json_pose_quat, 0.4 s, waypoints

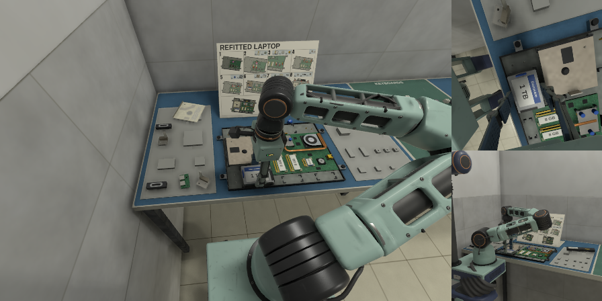R 295 -7 890, 0 0 -100, 100 -1 0, 67. Base. Head -6 52. Camera -5 127 1400, 61 -6 -79, -10 -99 0
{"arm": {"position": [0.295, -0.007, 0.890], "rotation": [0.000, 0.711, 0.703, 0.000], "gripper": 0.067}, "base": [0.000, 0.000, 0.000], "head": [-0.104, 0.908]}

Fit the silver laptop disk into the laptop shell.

{"arm": {"position": [0.296, -0.005, 0.882], "rotation": [0.000, 0.712, 0.702, 0.000], "gripper": 0.057}}
